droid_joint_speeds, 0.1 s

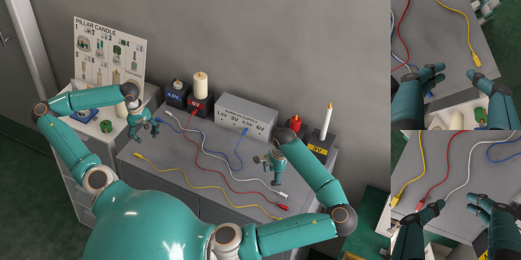R joints 119 86 -68 118 109 -87 21, 459 -213 80, 10 14 -98, 77 62 17, 40, tips 0 -29 145, 12 28 147, -12 28 146. L joints 139 103 -92 127 114 -85 19, 402 281 83, 9 -12 -99, -84 53 -14, 40, tips 0 29 145, 12 -28 147, -12 -28 147. Torso joints 374. Base. Camera -561 -539 1424, 59 36 -72, 50 -87 -3

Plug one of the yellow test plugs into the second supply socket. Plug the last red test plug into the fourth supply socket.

[-0.04, 0.48, 0.00, 0.30, 0.12, -0.16, 0.75, 0.68, 0.000, 0.000, 0.000, 0.000, 0.000, 0.000, 0.000, 0.000, 0.000, -0.02, 0.17, 0.05, 0.40, -0.02, -0.23, 1.20, 0.68, 0.000, 0.000, 0.000, 0.000, 0.000, 0.000, 0.000, 0.000, 0.000, 0.000, 0.000, 0.000, 0.00]
